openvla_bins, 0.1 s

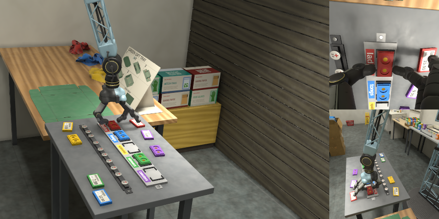R -235 58 1875, -5 91 41, 89 -15 44, 39, tips 0 -32 158, 30 113 166, 0 30 160, -30 113 166. Camera 846, 10 -91 -39

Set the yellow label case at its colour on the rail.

118 129 117 128 128 127 68 128 128 128 128 129 127 128 128 128 128 129 127
